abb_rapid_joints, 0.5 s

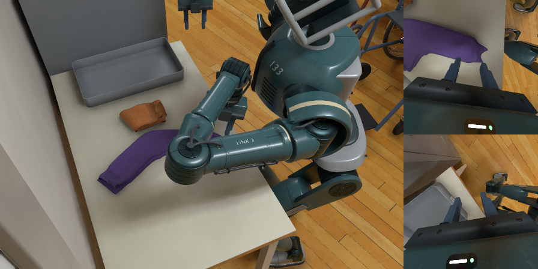R joints 112 81 -94 127 -77 101 -47, 330 -327 918, 1 1 -100, -100 -7 -1, 45. L joints 100 24 -89 140 -87 98 23, 261 87 867, 19 14 -97, -98 7 -18, 45. Torso joints 261. Base. Camera 306 810 1784, 0 -61 -79, -100 0 0
T_ROB_R: MoveAbsJ [111.5,80.7,-93.9,127.1,-76.9,101.0,-46.6], vmax, fine, tool0;
T_ROB_R: g_MoveTo 44.8;
T_ROB_L: MoveAbsJ [99.7,23.8,-89.2,140.5,-87.0,98.1,23.1], vmax, fine, tool0;
T_ROB_L: g_MoveTo 44.8;
Set_torso [261.4];
Set_base [0.0,0.0,0.0];

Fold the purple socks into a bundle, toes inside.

T_ROB_L: MoveAbsJ [97.9,22.3,-92.0,140.7,-89.2,98.0,24.6], vmax, fine, tool0;
Set_base [-0.1,0.2,0.0];
